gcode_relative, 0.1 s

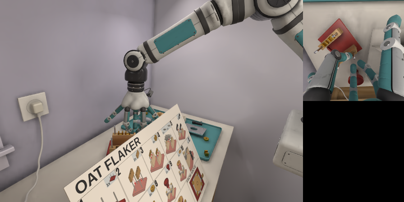R 584 344 932, -3 5 -100, -72 69 6, 22, tips 0 -19 146, 108 -35 133, 11 16 147, -11 15 146, -112 -36 130. Base. Camera 166 722 1259, 62 -70 -36, -73 -68 4

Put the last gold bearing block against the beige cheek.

G91 G1 X-8.8 Y-21.7 Z-1.2 A2.0 B0.8 C-1.0 S22.2
